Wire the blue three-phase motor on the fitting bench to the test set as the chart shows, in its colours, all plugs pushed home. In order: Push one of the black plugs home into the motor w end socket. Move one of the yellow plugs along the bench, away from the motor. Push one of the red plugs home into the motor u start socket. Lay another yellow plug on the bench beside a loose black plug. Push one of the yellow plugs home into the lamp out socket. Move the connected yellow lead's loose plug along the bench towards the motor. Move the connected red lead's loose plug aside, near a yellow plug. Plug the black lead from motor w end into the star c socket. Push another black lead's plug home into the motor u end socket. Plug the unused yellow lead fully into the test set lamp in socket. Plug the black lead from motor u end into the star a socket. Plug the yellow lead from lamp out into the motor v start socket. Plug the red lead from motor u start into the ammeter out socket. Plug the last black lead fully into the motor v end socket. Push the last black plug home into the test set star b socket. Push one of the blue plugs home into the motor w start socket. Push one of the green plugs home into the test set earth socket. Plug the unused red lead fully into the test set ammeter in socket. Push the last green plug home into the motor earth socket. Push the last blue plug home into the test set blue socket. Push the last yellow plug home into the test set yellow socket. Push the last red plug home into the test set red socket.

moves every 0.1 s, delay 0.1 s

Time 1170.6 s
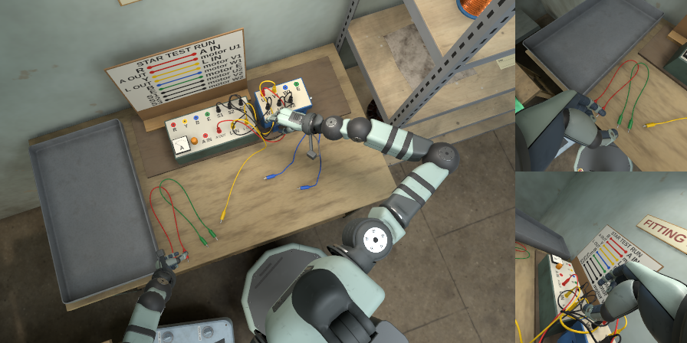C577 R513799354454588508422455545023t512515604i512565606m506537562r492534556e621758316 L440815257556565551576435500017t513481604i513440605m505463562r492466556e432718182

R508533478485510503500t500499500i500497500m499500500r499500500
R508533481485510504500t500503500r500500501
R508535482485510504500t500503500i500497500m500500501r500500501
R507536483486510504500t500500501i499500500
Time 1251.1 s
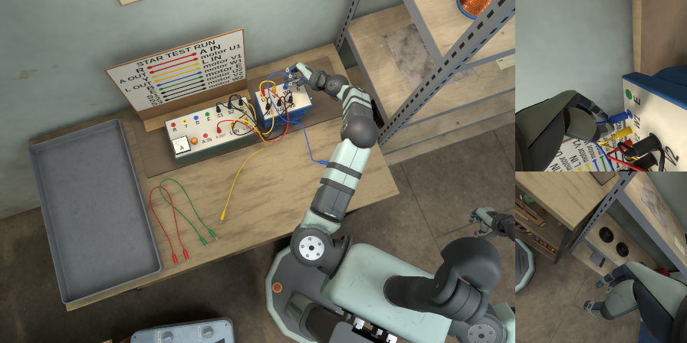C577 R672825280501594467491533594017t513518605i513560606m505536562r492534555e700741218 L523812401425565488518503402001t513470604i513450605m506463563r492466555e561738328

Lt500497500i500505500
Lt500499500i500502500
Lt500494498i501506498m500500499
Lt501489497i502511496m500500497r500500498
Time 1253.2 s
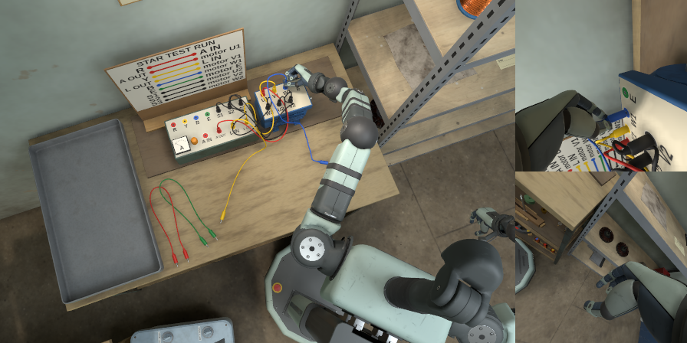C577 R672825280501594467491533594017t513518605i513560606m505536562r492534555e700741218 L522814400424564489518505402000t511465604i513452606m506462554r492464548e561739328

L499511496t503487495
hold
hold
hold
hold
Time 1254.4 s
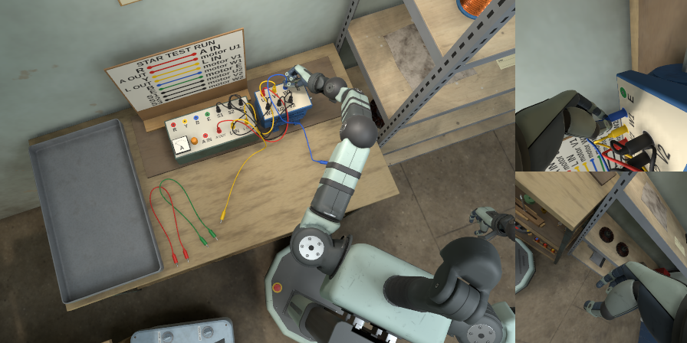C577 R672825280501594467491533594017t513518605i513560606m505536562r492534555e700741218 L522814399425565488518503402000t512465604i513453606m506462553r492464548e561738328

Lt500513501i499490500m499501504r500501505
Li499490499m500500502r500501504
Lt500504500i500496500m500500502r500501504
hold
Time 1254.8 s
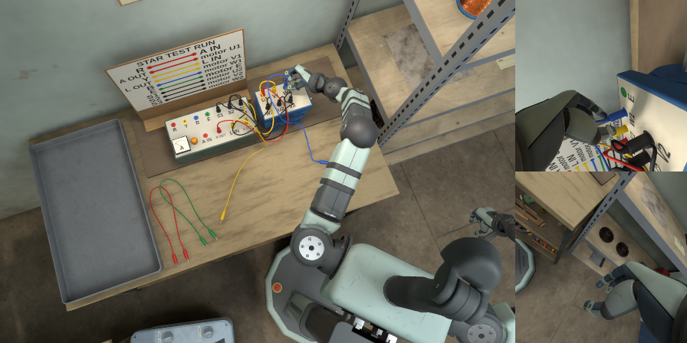C577 R672825280501594467491533594017t513518605i513560606m505536562r492534555e700741218 L522814399425565488518503402011t513477605i513444605m505463559r492466553e561738328

Lt500501499m500500502
L503499500t500504500i500497500m500500502
L508498500
L512497500
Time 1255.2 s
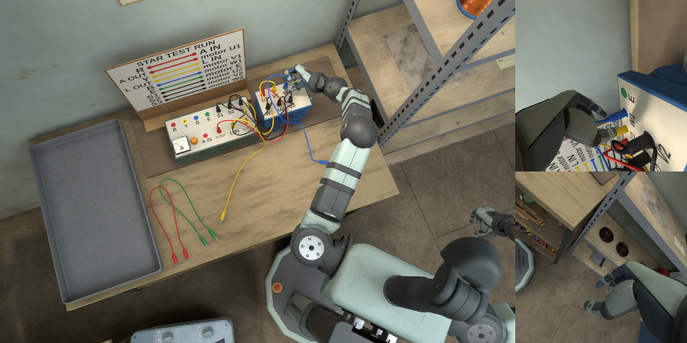C577 R672825280501594467491533594017t513518605i513560606m505536562r492534555e700741218 L522814400425565488518503402014t513479604i513442606m505463562r492466556e562738328

L516494501
L518486502
L516480502
L509485501
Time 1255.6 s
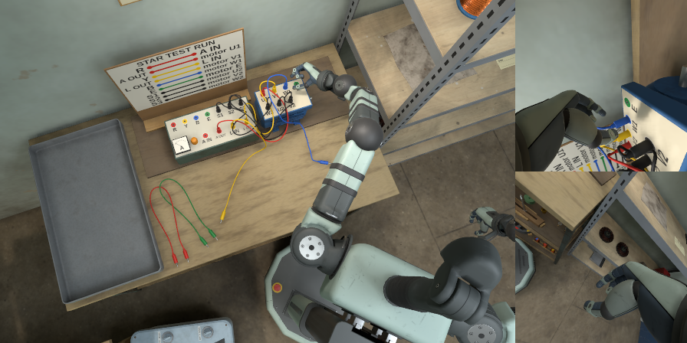C577 R672825280501594467491533594017t513518605i513560606m505536562r492534555e700741218 L529811401425565488518503402017t513481605i513440606m505463563r492466556e565739326

L502495499
hold
hold
hold
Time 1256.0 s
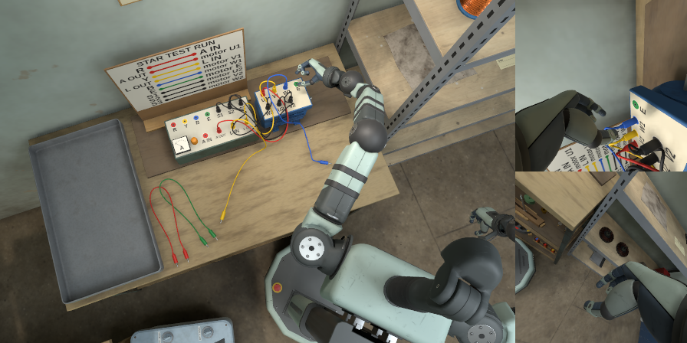C577 R672825280501594467491533594017t513518605i513560606m505536562r492534555e700741218 L532807401425565488518503402017t513481605i513440606m505463563r492466556e566737325

L500489498
L502478496
L504469487500496500500
L506465478500492500500
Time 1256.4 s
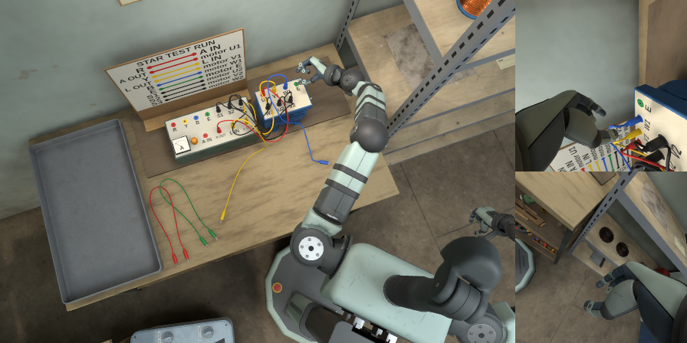C577 R672825280501594467491533594017t513518605i513560606m505536562r492534555e700741218 L533803401425565488518503402017t513481605i513440606m505463563r492466556e566734324

L507468469500490500500
L507475462499489500500
L505482461499489500500
L504488464500490500500e504487489
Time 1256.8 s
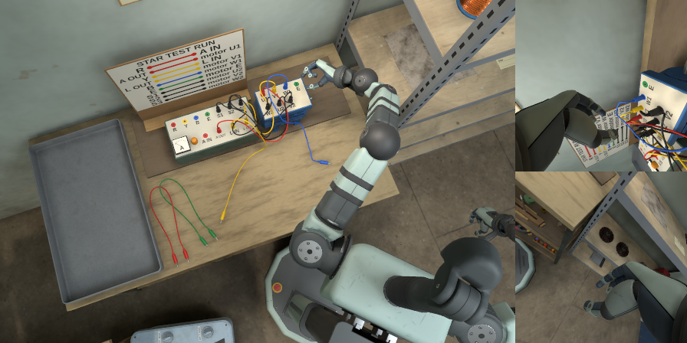C577 R672825280501594467491533594017t513518605i513560606m505536562r492534555e700741218 L536789388427565478531503405018t513481605i513440606m505463563r492466556e570723317

L502493471500493500500
L500497480500495500500
L500499489
L499500496499499500500
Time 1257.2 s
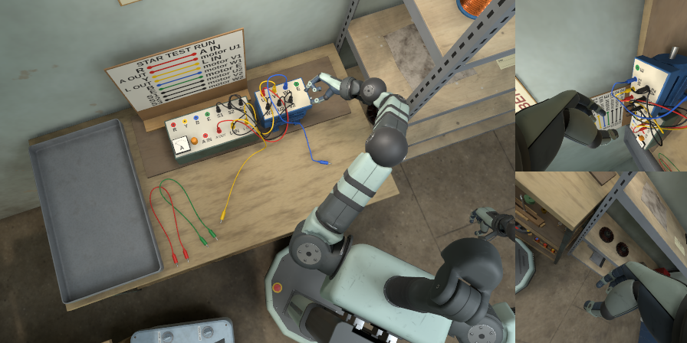C577 R672825280501594467491533594017t513518605i513560606m505536562r492534555e700741218 L538786375430565470542503409018t513481605i513440606m505463563r492466556e570717312

L498500499
hold
hold
hold
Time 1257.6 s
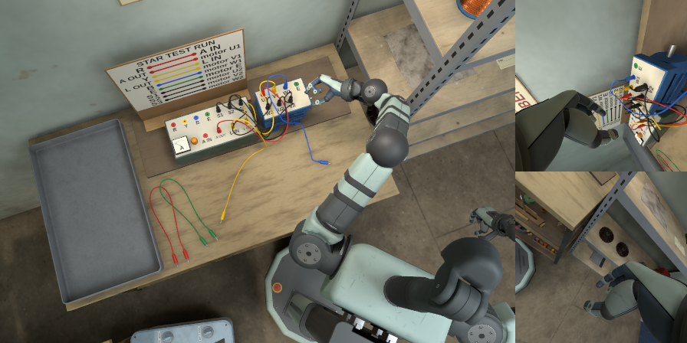C577 R672825280501594467491533594017t513518605i513560606m505536562r492534555e700741218 L538786374430565469543503410018t513481605i513440606m505463563r492466556e571717312

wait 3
B499501503
B498503513
B496507528
B494510542
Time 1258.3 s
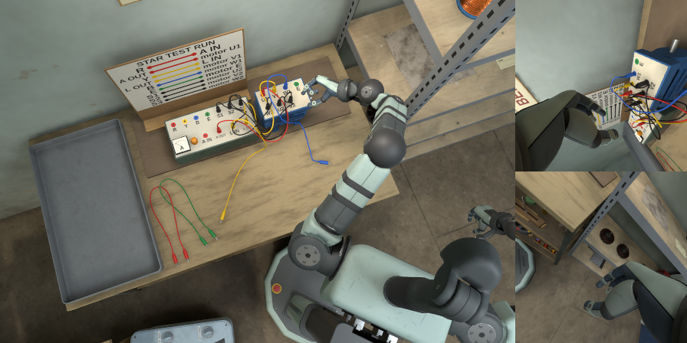C577 R670825282502594467489533594017t513518605i513560606m505536562r492534555e700741220 L534785373431564467545503411018t513481605i513440606m505463563r492466556e569717312

B491513553
B490515562
B489516569
B488517571
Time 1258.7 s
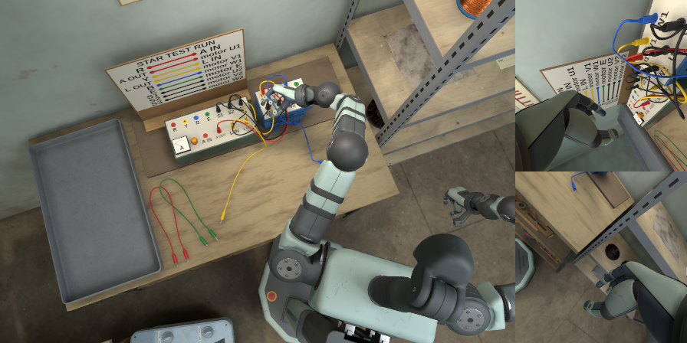C577 R650825297508594468473533590017t513518605i513560606m505536562r492534555e692741239 L501786363438565456560502420018t513481605i513440606m505463563r492466556e548717309

B488517572
B489516569
B490514561
B492513552
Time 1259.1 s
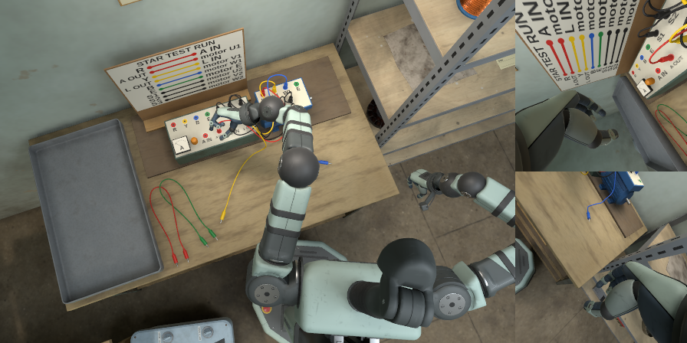C577 R624825310515594470454533583017t513518605i513560606m505536562r492534555e677741263 L464786343449565444575502434018t513481605i513440606m505463563r492466556e522717300

B494510541
B496506527
B498503512
hold
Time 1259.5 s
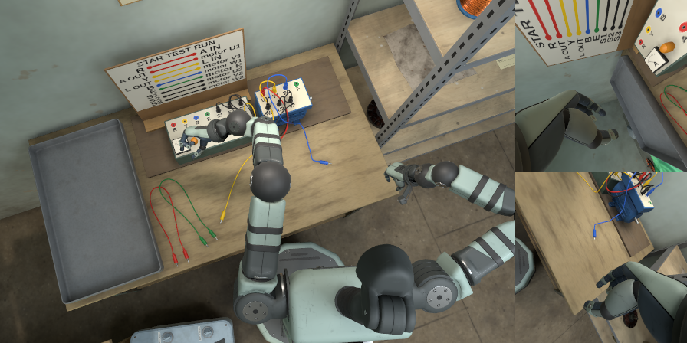C577 R609825315518594472446533577017t513518605i513560606m505536562r492534555e666741275 L446786330455565438582502443018t513481605i513440606m505463563r492466556e507717292

hold
hold
hold
hold
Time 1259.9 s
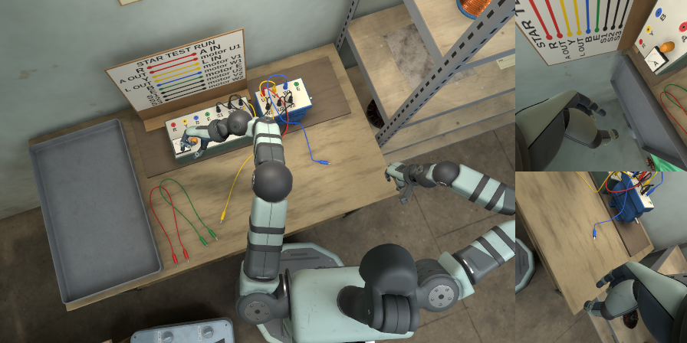C577 R610825315517594472446533577017t513518605i513560606m505536562r492534555e665741275 L448786330455564438582503443018t513481605i513440606m505463563r492466556e506717292

hold
hold
hold
L499498494500502497500
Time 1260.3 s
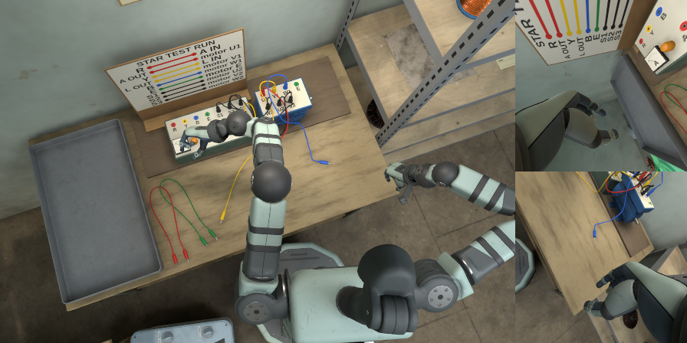C577 R610825315518594472446533577017t513518605i513560606m505536562r492534555e665741275 L447786330455565438582503443018t513481605i513440606m505463563r492466556e506717292

L499497488500505493500
L499498481501508490500
L500501476501509487500
L501505475501510485500
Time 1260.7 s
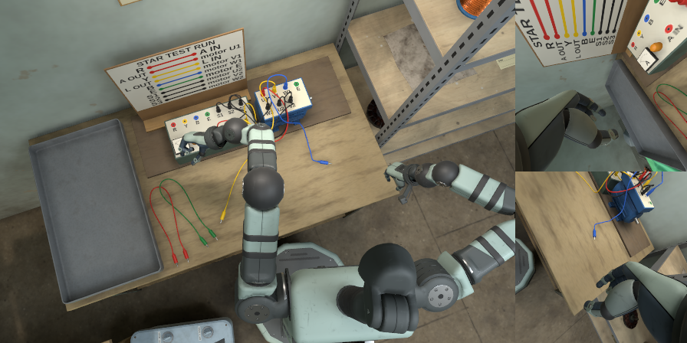C577 R610825315518594472446533577017t513518605i513560606m505536562r492534555e665741275 L448785324457570442576494436018t513481605i513440606m505463563r492466556e502708286

L501508476501511485500
L501510477501511485500
L501512478500511485500
L500513478500510486500
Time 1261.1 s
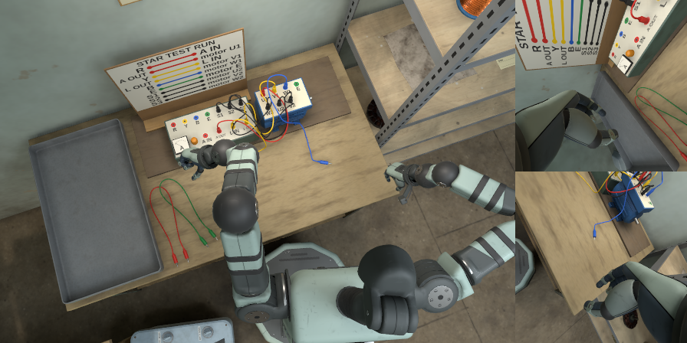C577 R610825315518594472446533577017t513518605i513560606m505536562r492534555e665741275 L449790315465579450561478424018t513481605i513440606m505463563r492466556e488697274

L500513479501510486500
L500514480501511485500
L500515480501511485500
L499517481500510485500
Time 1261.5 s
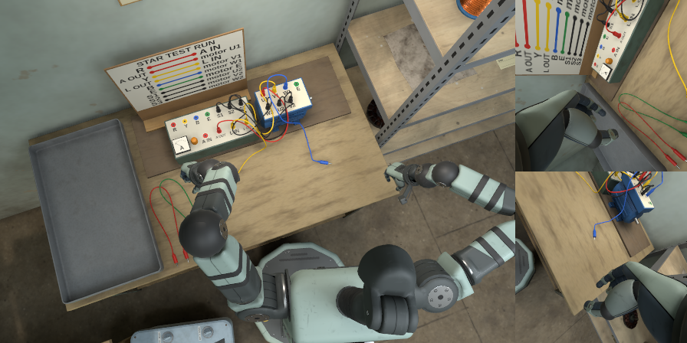C577 R610825315518594472446533577017t513518605i513560606m505536562r492534555e665741275 L450797306476586455542468415018t513481605i513440606m505463563r492466556e473694262

L499518482500510485500
L499518484501511486500
L500518484501511486500
L500519484500510486500
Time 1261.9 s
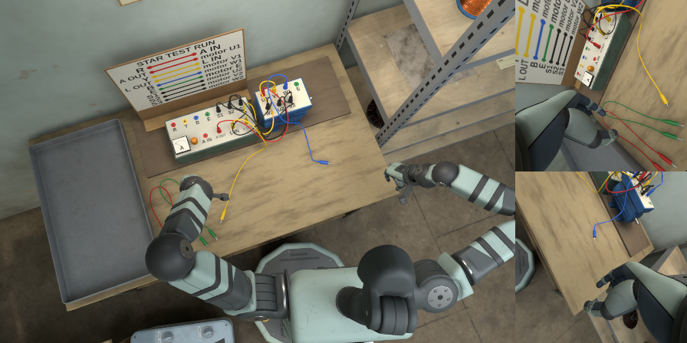C577 R610825315518594472446533577017t513518605i513560606m505536562r492534555e665741276 L450805299489590459519461410018t513481605i513440606m505463563r492466556e457698251

L500520485500510485500
L500520486501511485500e480516490
L499520487501511486500e487513497
L499521488501510486500e488514502
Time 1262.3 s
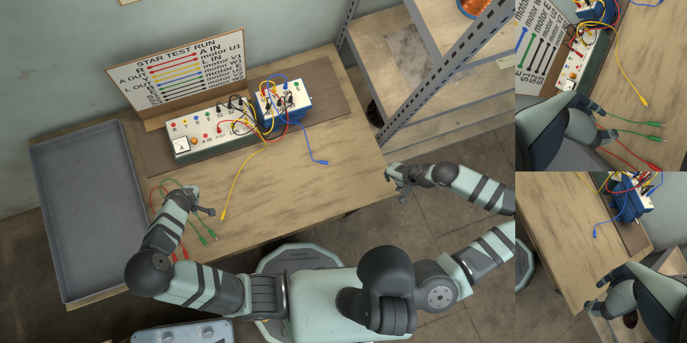C577 R610825315518594472446533577017t513518605i513560606m505536562r492534555e665741276 L451814293503592460495460408018t513481605i513440606m505463563r492466556e446705244

L500522488501510486500e487517506
L500522489500511486500e487519509
L500523490500511485500e487522512
L500523491501511485500e487525514
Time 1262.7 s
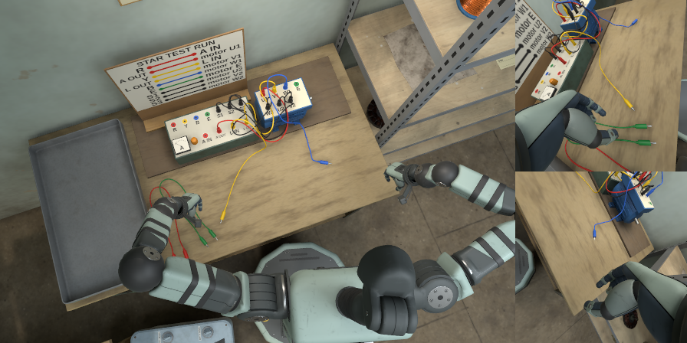C577 R610825315518594472446533577017t513518605i513560606m505536562r492534555e665741276 L451824289516590459472464411018t513481605i513440606m505463563r492466556e440712246

L500523491501511486500
L500523492500510486500
L500524493500510485500
L500524494501511485500
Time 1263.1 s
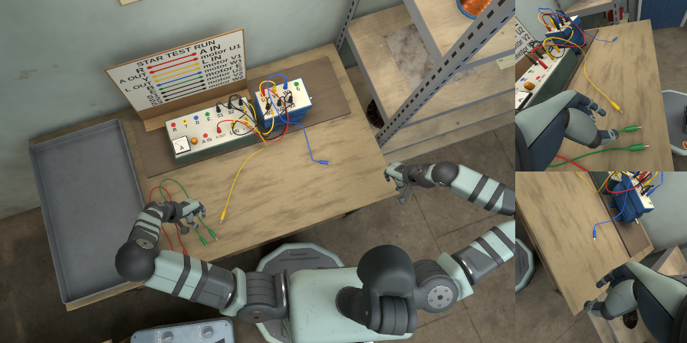C577 R610825315518594472446533577017t513518605i513560606m505536562r492534555e665741276 L452834285529585456451474417018t513481605i513440606m505463563r492466556e434724251

L501524495501511486500
L501525496501510486500
L501524496501510486500
L500522497500510487500
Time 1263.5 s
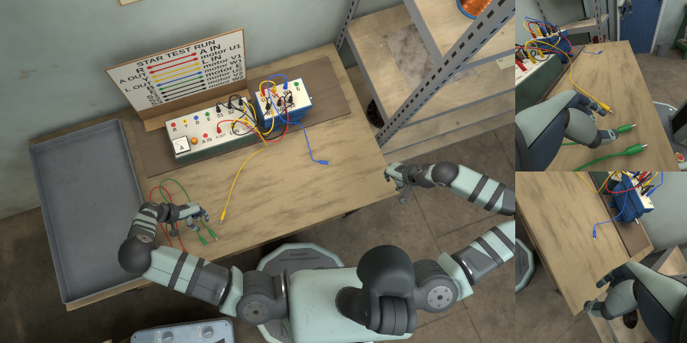C577 R610825315518594472446533577017t513518605i513560606m505536562r492534555e665741276 L452845283540578451434488426018t513481605i513440606m505463563r492466556e429742254

L501520497500508488500
L501518497500506491500
L501514498501504495500
L502507498
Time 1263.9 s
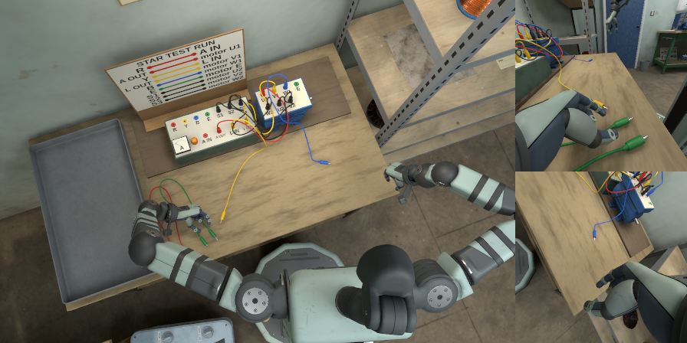C577 R610825315518594472446533577017t513518605i513560606m505536562r492534555e665741276 L451853283546571447425499434018t513481605i513440606m505463563r492466556e430759259

L502501498500500499500
L501499499
hold
hold
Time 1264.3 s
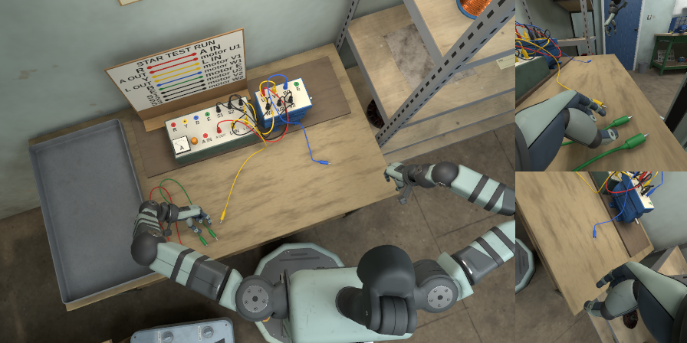C577 R610825315518594472446533577017t513518605i513560606m505536562r492534555e665741276 L452854282546571447424501435018t513481605i513440606m505463563r492466556e430762259

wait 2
L502499499
L503498500
hold
L501499499
hold
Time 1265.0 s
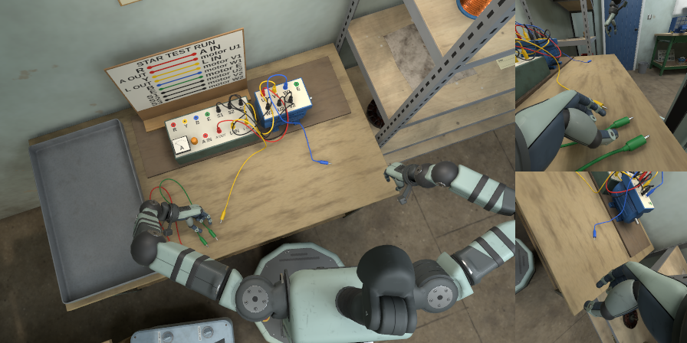C577 R610825315518594472446533577017t513518605i513560606m505536562r492534555e665741276 L452854283546571447424500435018t513481605i513440606m505463563r492466556e430762259

hold
L505501495t500498500i500501500
L509503491500499500500t500494499i500505499m500500499r500500499
L510506490t500497500i500502500m500500499r499500500
L509509491500499501500t500497500i500502500r499500500
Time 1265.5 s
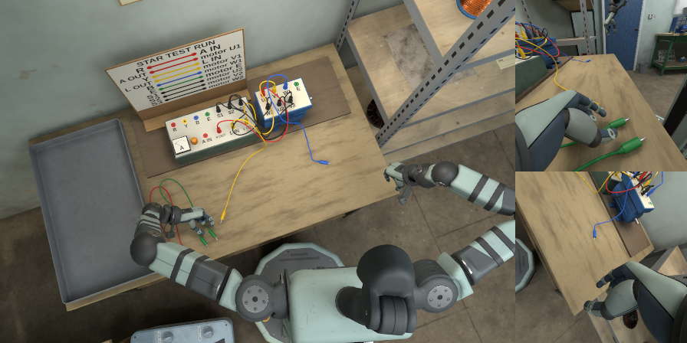C577 R610825315518594472446533577017t513518605i513560606m505536562r492534555e665741276 L455855281547571447425500434013t513478604i513442605m505463562r492466555e430762259

L507510494t501493499i501507499m500500499r500500499
L504509496500499500500t500501500i500501500m500500501r501500500
L502505498
hold
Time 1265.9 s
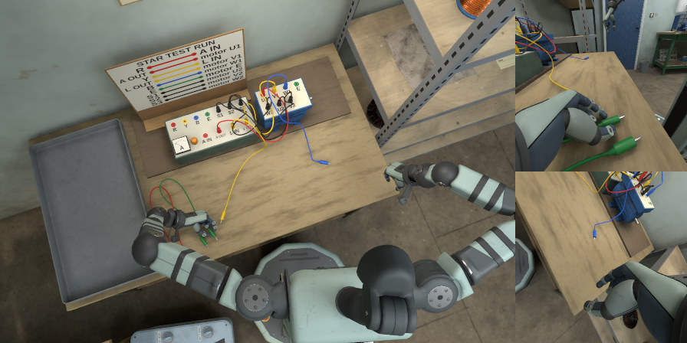C577 R610825315518594472446533577017t513518605i513560606m505536562r492534555e665741276 L457859278547571447426500433008t514475604i513445605m505463562r492466555e430764259

hold
Lt498503500i499498500
L500501499
Lt498503500
Lt498503501
Li499498501
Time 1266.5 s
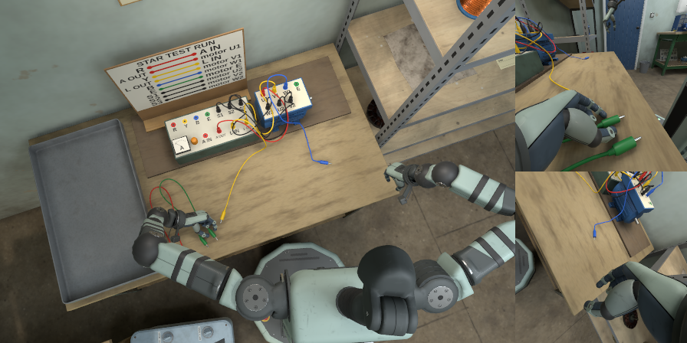C577 R610825315518594472446533577017t513518605i513560606m505536562r492534555e665741276 L457859279547571447426500433011t514477604i513444605m505463563r492466555e430764259

Lt498503501
Lt498501501i499499501
Lt499496500i500503500
L500502498t499495500i500505500
Lt499494500i500506500
Lt498494500i500507500
Lt499494499i501508499
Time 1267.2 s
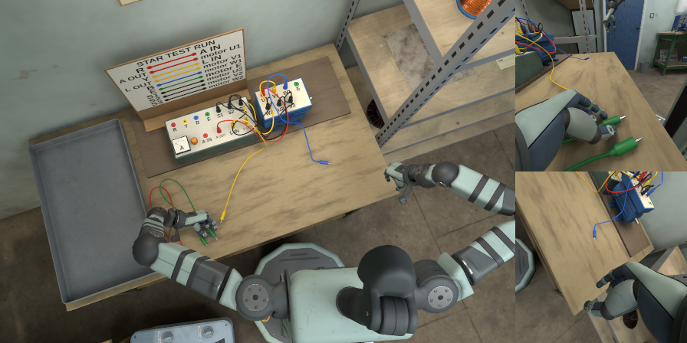C577 R610825315518594472446533577017t513518605i513560606m505536562r492534555e665741276 L457859279547571448426500433007t514474605i513446606m505463563r492466555e430764259

Lt499494499i501509499
Lt499498499i501507499
Lt499491497i501512496m500500499r500500499
Lt500484494i502518492m500500497r500500498
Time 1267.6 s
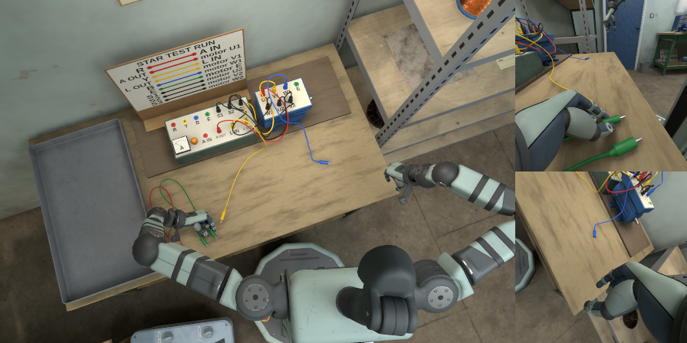C577 R610825315518594472446533577017t513518605i513560606m505536562r492534555e665741276 L457859279547571448426500433002t514471605i514449607m505463563r492466555e430765259

Lt501479491i503523489r500500497
Li504521490m500500497
Lt501480492m500500497r500500498
Li503522490r500500498
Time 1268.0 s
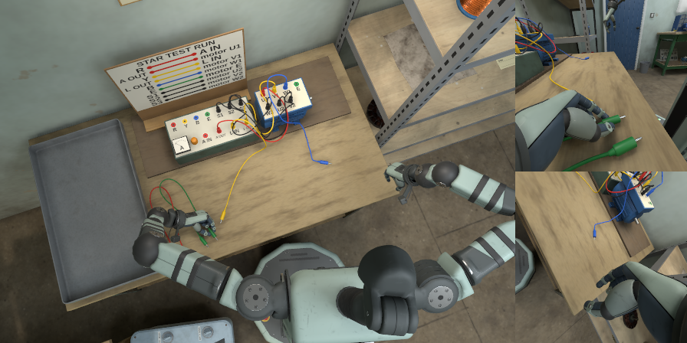C577 R610825315518594472446533577017t513518605i513560606m505536562r492534555e665741276 L457859279547571447426500433000t514470604i514451606m505463560r492466553e430765258

Lm500500497r500500498
hold
Lm500500497r500500498
L499501499
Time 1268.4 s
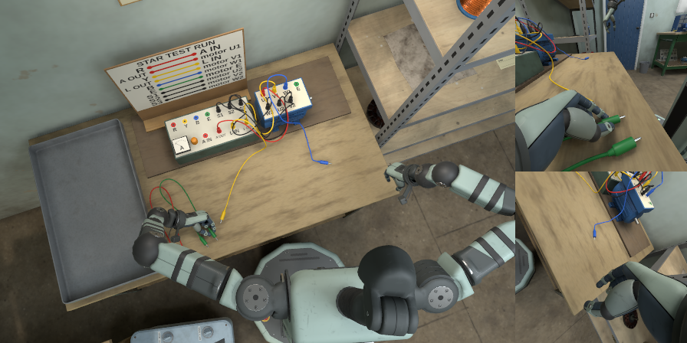C577 R610825315518594472446533577017t513518605i513560606m505536562r492534555e665741276 L457859278547571447426500433000t514470604i513451606m505463556r492466550e430765259

L499493500501500501500
L500483502502501502500t502481492m500499498r500499498
L502472506506502503500t502483494i504519493
L503465510510503505500t501485494i503517493
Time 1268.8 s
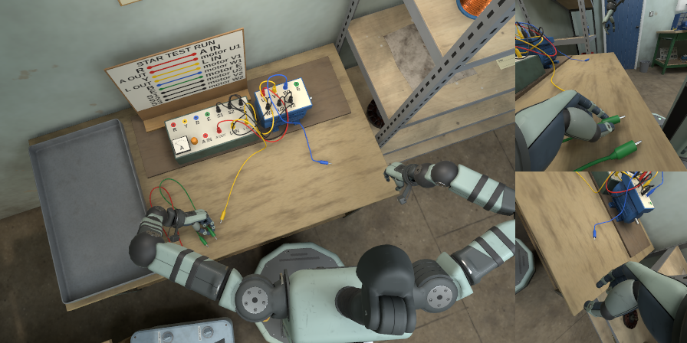C577 R609825315518594472446533577017t513518605i513560606m505536562r492534555e665741276 L457855279546573449425500434001t513470604i513451606m505462553r492466548e430760258

L503462514511503507500t502483493i504520492r499499499
L503462518512503507500t502480492i504521491e502462493
L503463522513503507500r500499500
L503464525513504507500r500499500
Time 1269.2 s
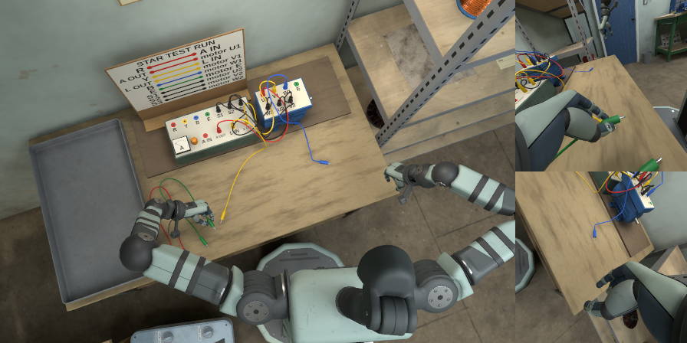C577 R610825315518594472446533577017t513518605i513560606m505536562r492534555e665741276 L458840287536585461422505438001t513470604i513451606m506462553r491465547e430743256

L503466527513504507500t502481492
L502468529513503507500t501486495i502515494
L502470530513503507500t501491497i501511496
L502473531513504506500
